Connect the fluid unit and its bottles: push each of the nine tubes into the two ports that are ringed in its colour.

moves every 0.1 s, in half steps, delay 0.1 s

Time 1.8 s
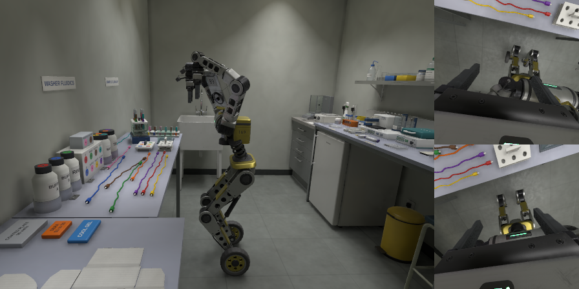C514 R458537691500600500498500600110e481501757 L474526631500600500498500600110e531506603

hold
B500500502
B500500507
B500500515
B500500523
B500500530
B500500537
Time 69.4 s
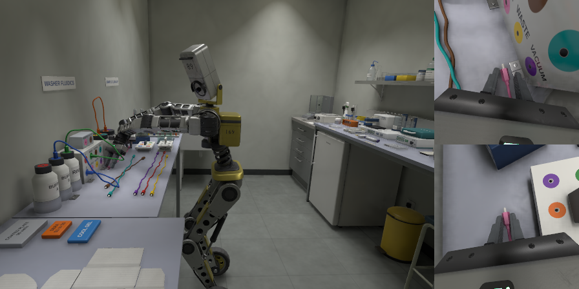C514 R351620704492582557599500514015e420549692 L358619592474582449411500545033e420554572

L508454491
L509456489
L510472487
L507488492
hold
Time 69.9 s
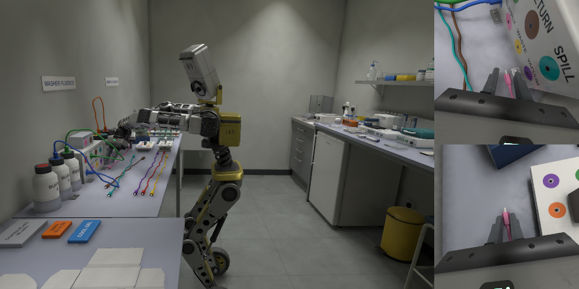C514 R351620704492582557599500514015e420549692 L360610589475582449411501545033e419547565

hold
hold
hold
L492508509500500500495
L488518516
L490530517
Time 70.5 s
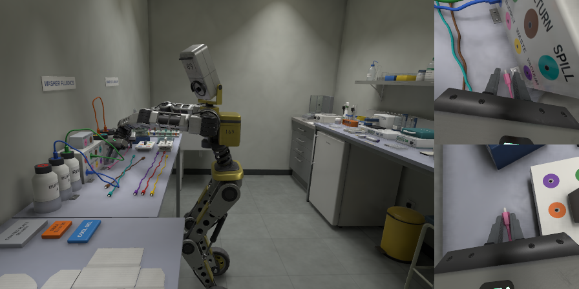C514 R351620704492582557599500514015e420549692 L359611591475582449411501545028e419547566

L491536511
L495532504
L499522502499502502500
L499518502
L500518500
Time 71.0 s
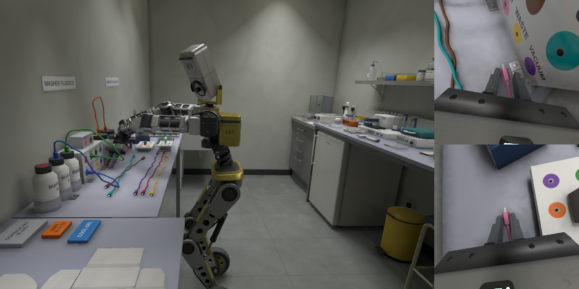C514 R351620704492582557599500514015e420549692 L358619593474582448411500546028e420554571

L500512500
L500512500501500498473
hold
hold
hold
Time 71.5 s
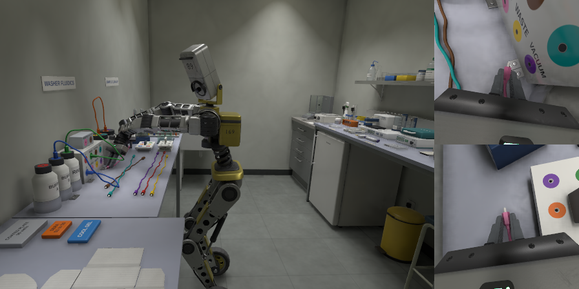C514 R351620704492582557599500514015e420549692 L358619593473581449411499546014e420554572

hold
hold
L508506498499490497500
L513500501499478497500
L520500505501474498500
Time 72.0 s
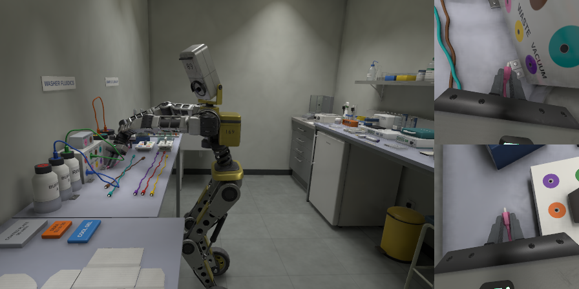C514 R351620704492582557599500514015e420549692 L358619593475581448410499543014e421555573

L523500504500476500510
L515502502500486500506
hold
hold
hold
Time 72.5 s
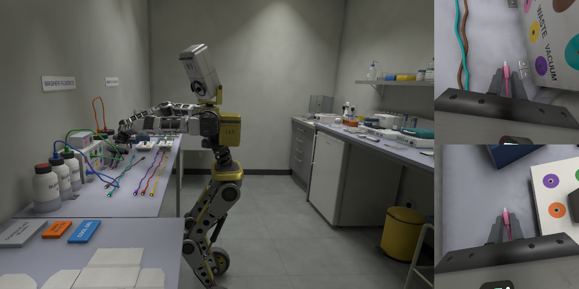C514 R351620704492582557599500514015e420549692 L362619594484582445404500528020e422557577

L498502499
L498506496
L498508496
L498508499
hold
hold
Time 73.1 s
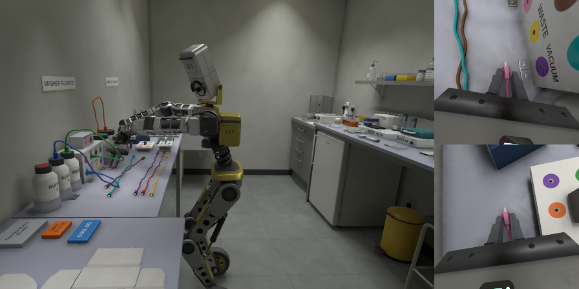C514 R351620704492582557599500514015e420549692 L362620593484582445404500528020e422557577

L498506499500500500490
L498506499500500500490
L498506499500500500492
L498506499501500498492
L498506499501500498492
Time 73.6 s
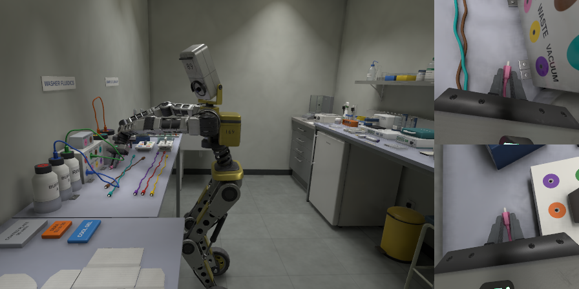C514 R351620704492582557599500514015e420549692 L362620594484582445404500528016e422557577

hold
hold
L504500500
L511492502500502500500
L517478503498506499500
R499502502 L522468502498512499500
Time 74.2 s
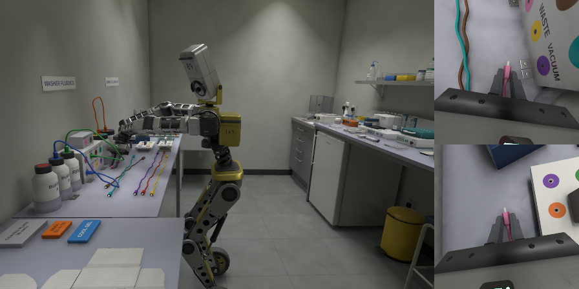C514 R351620704492582557599500514015e420549692 L363619594484582445404500529016e422556575

R500486500 L525464501500516500500
R503464495 L525464501500518500500
R513432489495492504500 L526462499500520500500
R526412480488484509500 L527460497500520500500
R542410469484480511500 L525460496498518499500
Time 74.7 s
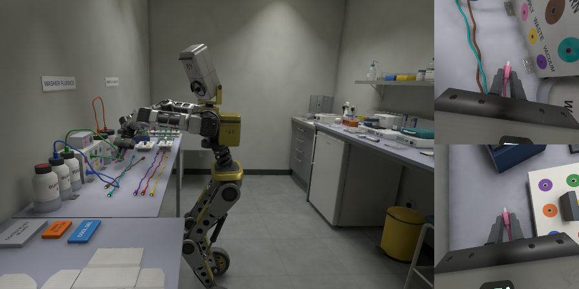C514 R352615702491582557599500515015e422544696 L369611595476582448409500541016e419544564

R550422455484478511500 L523462497499518497500
R552444435483476513500 L520462493501520498500
R549462420483476513500 L519462491500520500500
R539478407483476513500e524484519 L518462490500518500500
R527490400483476513500e509488505 L516460489500518500500
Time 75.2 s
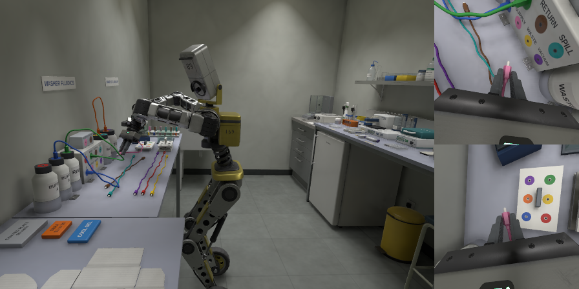C514 R365595688470587539592517535015e436533712 L376599593466582453419500559016e419534554

R515498395483476513500e498494496 L514460485500520500500
R508502396483476513500 L512462484500520500500
R501504396483476513500 L508462482501518498500
R498506397483474513500 L506462478498518499500
R496508396483474513500 L505464475498518499500
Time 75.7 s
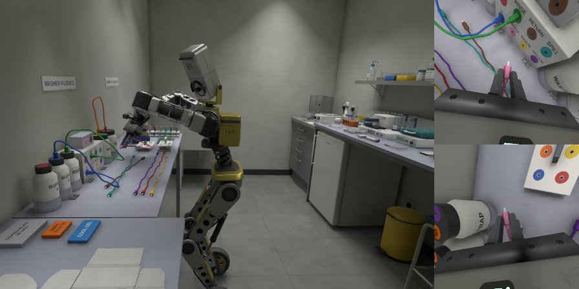C514 R369594660452586516579534551015e434532710 L379588589458582461431500573016e422526543

R495508395483476513500e473508470 L504464474500520500500
R494510396483476513500e473508468 L498466471500520500500
R493510398482476515500e473514468 L494468471500518500500
R493512398482476515500e472520465 L490470469500518500500
R491512397483476513500 L487474467500518500500
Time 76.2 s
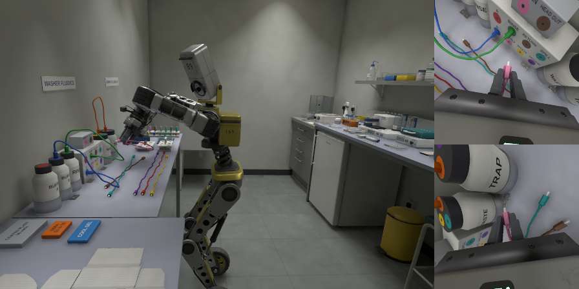C514 R367597632441580490560552560015e427535701 L380579582452582469446500584016e426520531

R491514397483476513500 L483476467500518500500
R493514398483476513500 L478480466500520500500
R493516401483476513500 L475488467500520500500
R494516399483474513500e477538456 L470492468500518500500
R494516399482476515500e478542450 L466498471500518500500
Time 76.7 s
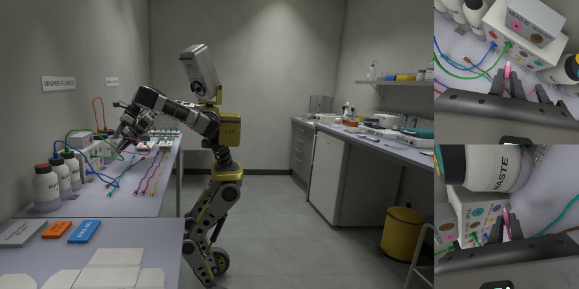C514 R365601604437569464539568562015e419543690 L375573572447582478462500593016e431520518

R494518399482476515500e479544448 L464506474500520500500
R495520397483476513500e487554448 L464514479500520500500
R496518400483476513500e489554447 L462516482500518500500
R498518408482476515500e494558450 L465518489500518500500e502516489
R500520417485476514500e502568457 L469520493500520500500
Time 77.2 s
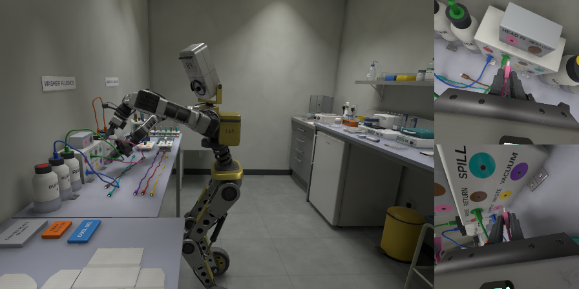C514 R364606575440553440515581556015e415556675 L365574566444582488479500598016e433524511

R499510439486478512500e507564472 L476512497502518501500
R499508462487482511500e512558488 L487510499500514500500
R498504483491490507500e508534498 L493504500500508500500
R499502497e503512499
Re500502500
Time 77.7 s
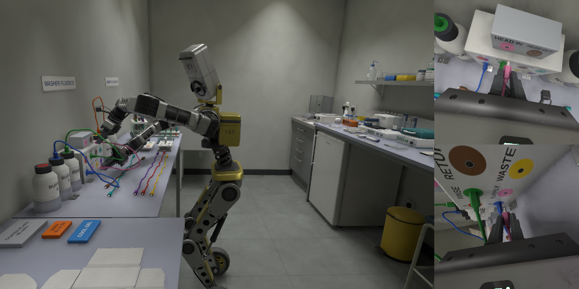C514 R364609561447539424498588547015e416570669 L359578565443582496493501600016e434527509

hold
hold
hold
R491506504 L493500491
R482510508e503508499 L486500485
R476510505e504510498 L480502483
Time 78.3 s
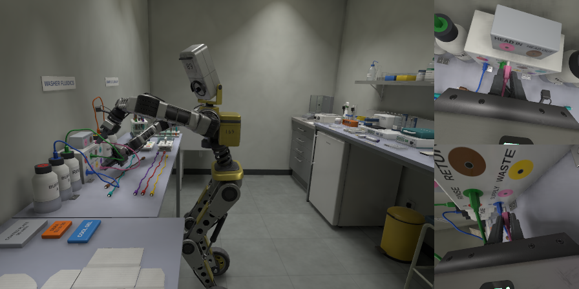C514 R363609561447539424498588547015e416571669 L359578564443582496494500600016e434527509

R475506504e501508491 L475502488
R478502501e499502490 L478500494
R482500499e499500490 L484500500
R489498498e500502493 L490500501
R494500499e500504496 L493500500
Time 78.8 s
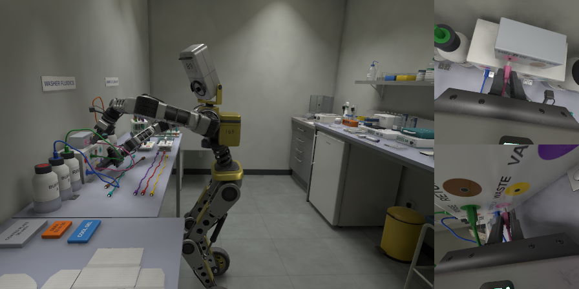C514 R358611562447539424498588547015e416572667 L354578561443582496493500600016e433528510

R488500500e499498495 L487498499
R481500501e497494489 L482500499
R486502501 L486500496500500500500
R490502501
hold
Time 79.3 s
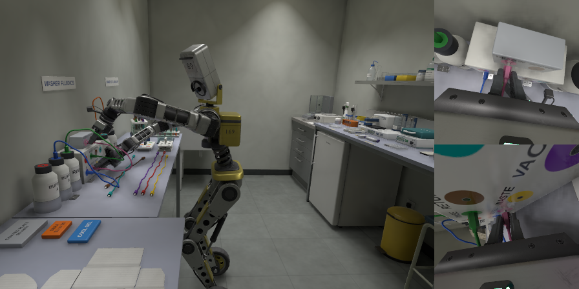C514 R355611562448539424497588547015e416571665 L351578562443582496494500600015e431528512

hold
R483502502 L480502498
R473504503 L472502497
R466504503 L465502496
R460504504 L456504495
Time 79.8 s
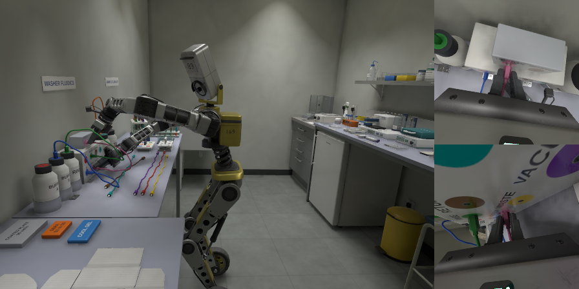C514 R354611562448539424497588547015e416570664 L350578562444583496494501600015e431529513

R462504505
R465504505
R477504503e506524501 L483502497
R493502500 L497502498
R497502501 L503502499
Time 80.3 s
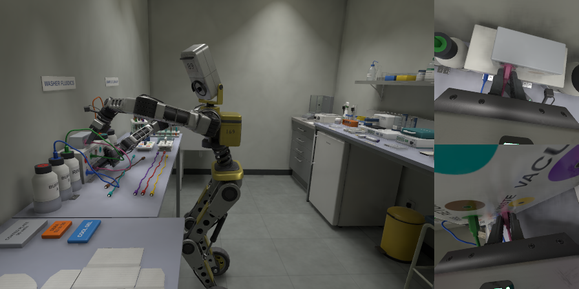C514 R353611562449539423497588547015e415568663 L349578561445583496494501600015e430529514

R500500500 L504502500
hold
hold
R499500502500500500510 L504502500500500500510
R499500502500500500508 L504502500500500500508
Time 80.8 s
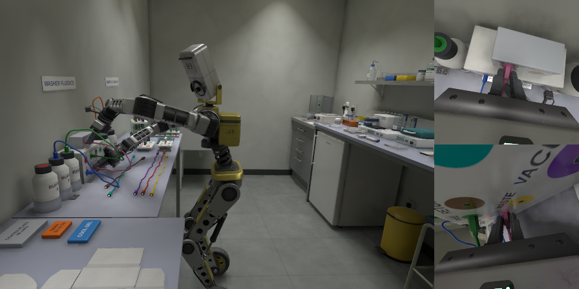C514 R354611562448539424497588547015e416572665 L349578562443582496494500600021e431529512

hold
hold
R503500502 L502496501
R514492515 L513480501
R521484531500502500500 L524466503500498500500
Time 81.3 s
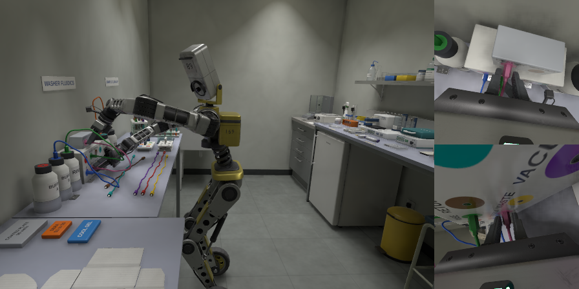C514 R354611562448539424497588547023e416572665 L350578562443582496494500600023e431529512

R523482537508510495500 L528462503500488500500
R522484538513520489500 L530464501500478500500
R527482553515526486500 L544458496500470500500
R536480572516528484500 L564452494500466500500
R542478583519528483500 L578456490500464500500
